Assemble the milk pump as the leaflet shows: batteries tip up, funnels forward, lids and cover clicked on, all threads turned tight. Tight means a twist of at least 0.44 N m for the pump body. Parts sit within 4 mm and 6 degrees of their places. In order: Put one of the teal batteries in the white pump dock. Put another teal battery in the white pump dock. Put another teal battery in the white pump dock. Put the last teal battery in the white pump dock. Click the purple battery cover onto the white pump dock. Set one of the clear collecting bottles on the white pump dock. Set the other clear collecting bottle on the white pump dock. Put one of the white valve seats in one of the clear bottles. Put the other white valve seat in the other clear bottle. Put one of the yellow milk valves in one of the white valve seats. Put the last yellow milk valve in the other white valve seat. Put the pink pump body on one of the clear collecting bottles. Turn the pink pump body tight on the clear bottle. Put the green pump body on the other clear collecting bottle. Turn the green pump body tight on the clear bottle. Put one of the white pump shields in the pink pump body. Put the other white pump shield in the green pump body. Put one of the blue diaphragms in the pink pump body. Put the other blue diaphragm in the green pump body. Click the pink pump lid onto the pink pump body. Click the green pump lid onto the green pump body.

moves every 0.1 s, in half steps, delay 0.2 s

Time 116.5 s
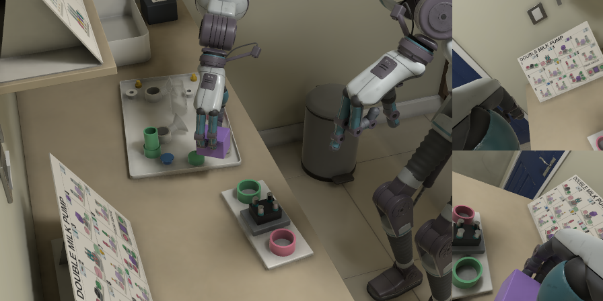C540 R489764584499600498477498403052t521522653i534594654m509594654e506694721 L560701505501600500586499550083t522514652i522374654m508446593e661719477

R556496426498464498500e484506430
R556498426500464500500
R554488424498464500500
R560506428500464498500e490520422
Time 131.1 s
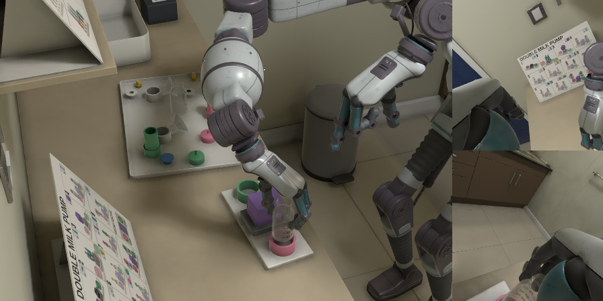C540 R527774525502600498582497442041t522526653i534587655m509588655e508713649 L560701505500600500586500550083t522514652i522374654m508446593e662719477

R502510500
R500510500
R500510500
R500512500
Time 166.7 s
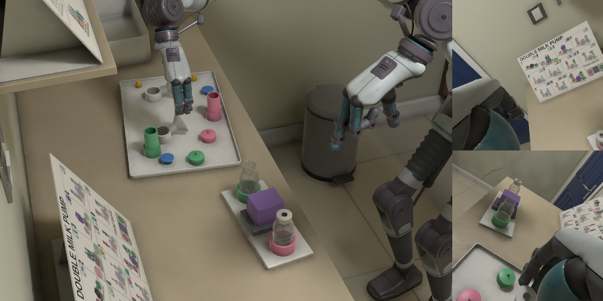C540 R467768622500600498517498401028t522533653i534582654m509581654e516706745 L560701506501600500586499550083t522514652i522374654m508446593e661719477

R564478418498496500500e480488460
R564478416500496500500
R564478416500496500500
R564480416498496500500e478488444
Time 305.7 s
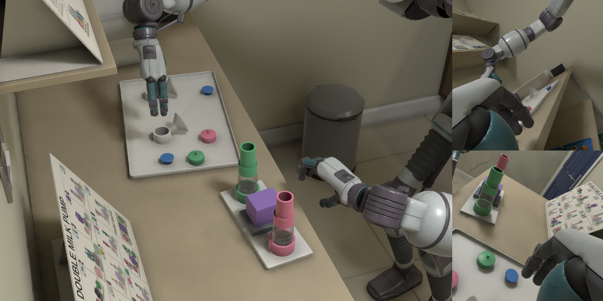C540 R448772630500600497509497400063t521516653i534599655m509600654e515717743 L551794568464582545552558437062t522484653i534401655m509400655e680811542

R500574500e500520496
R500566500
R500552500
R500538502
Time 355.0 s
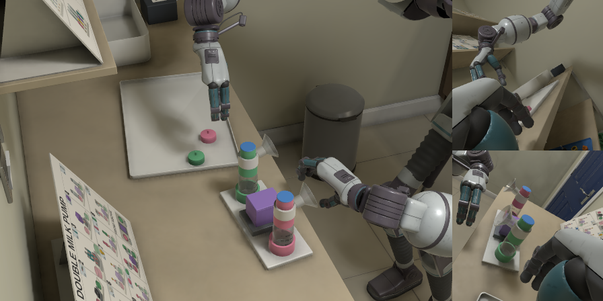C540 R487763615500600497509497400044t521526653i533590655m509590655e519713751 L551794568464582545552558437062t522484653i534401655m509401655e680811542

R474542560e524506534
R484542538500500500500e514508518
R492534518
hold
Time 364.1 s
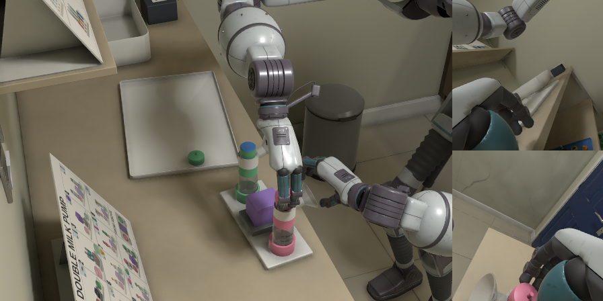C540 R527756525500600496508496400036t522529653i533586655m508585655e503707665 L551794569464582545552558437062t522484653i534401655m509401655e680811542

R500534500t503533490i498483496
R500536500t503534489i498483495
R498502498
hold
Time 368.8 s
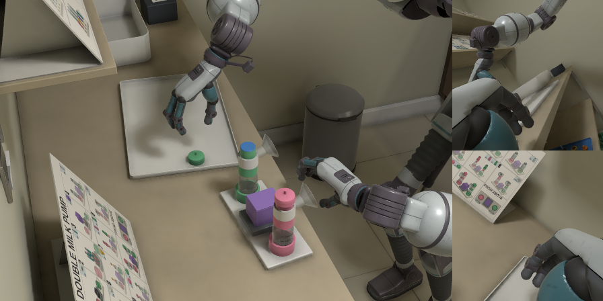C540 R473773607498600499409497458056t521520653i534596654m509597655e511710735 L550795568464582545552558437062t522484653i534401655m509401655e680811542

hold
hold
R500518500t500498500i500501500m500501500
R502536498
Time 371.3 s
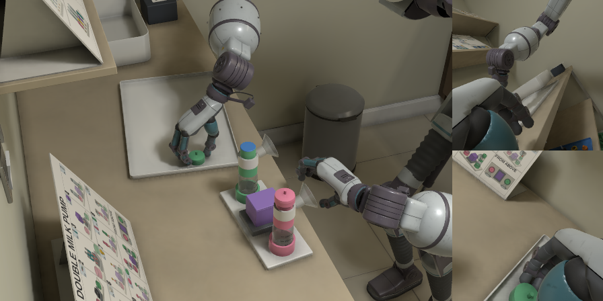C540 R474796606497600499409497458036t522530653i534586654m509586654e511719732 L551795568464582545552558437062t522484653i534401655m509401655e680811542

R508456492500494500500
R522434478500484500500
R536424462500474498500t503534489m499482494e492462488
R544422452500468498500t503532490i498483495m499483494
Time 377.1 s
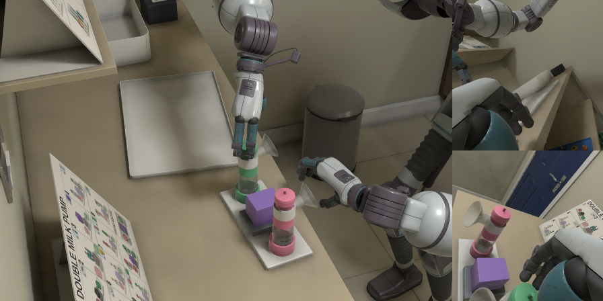C540 R508756569496600497474496404054t521521653i534595655m509595654e503703710 L551795568464582545552558437062t522484653i534401655m509401655e680811542

R500480500
R504458502t500501500
R524438512
R548430524e506458516
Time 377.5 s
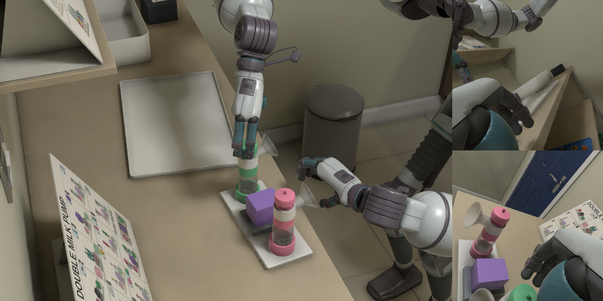C540 R508753569496600497474496404057t521519653i534596655m509597655e503701710 L551795568464582545552558437062t522484653i534401655m509401655e680811542

R566438536
R578452544
R582466544
R576470540e508476520
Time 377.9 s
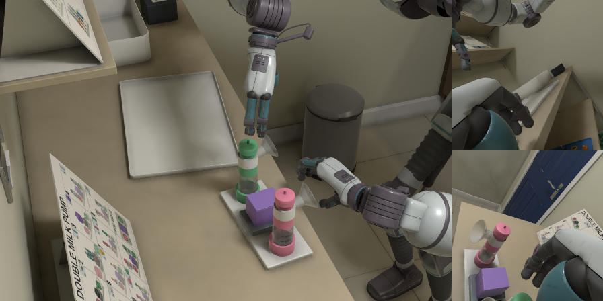C540 R519740574496600497474496404056t522520653i534596655m509597655e505694716 L551795568464582545552558437062t522484653i534401655m509401655e681811542

R564478534
R548484526
R526492514
hold
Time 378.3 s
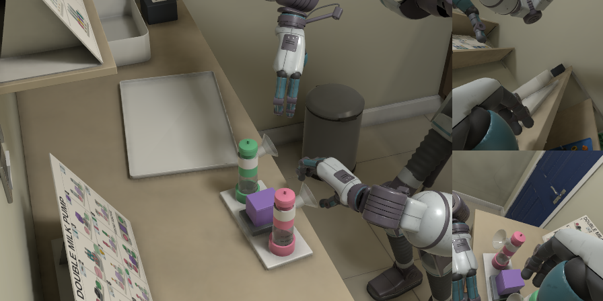C540 R534734583495600497474496404056t522520653i534596655m509597655e506690720 L551795568464582545552558437062t522484653i534401655m509401655e681811542

hold
hold
hold
hold
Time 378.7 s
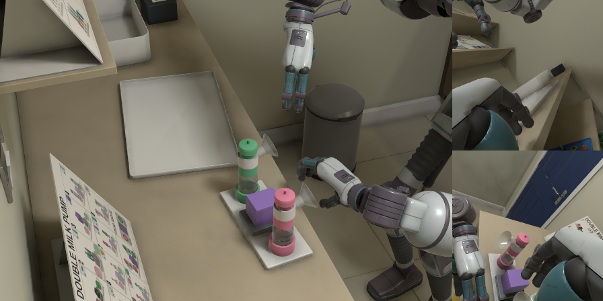C540 R536733584496600497474496404056t522520653i534596655m509597655e506690720 L551795568464582545552558437062t522484653i534401655m509401655e680811542

hold
hold
hold
hold
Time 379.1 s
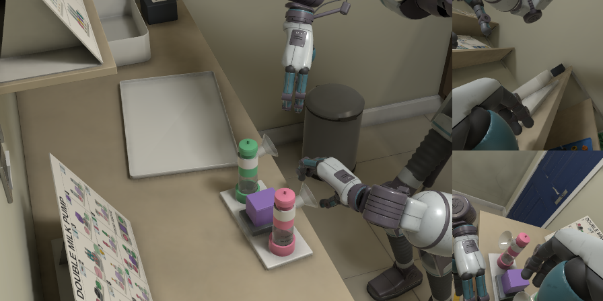C540 R536733584496600497474496404056t522520653i534596655m509597655e506690720 L551795569464582545552558437062t522484653i534401655m509401655e681811542

hold
hold
hold
hold
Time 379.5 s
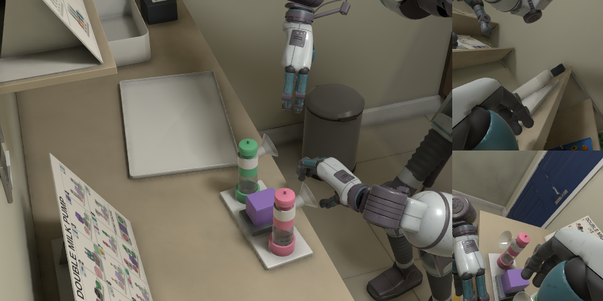C540 R536733584496600497474496404056t522520653i534596655m509597655e506690720 L551795568464582545552558437062t522484653i534401655m509401655e681811542

done
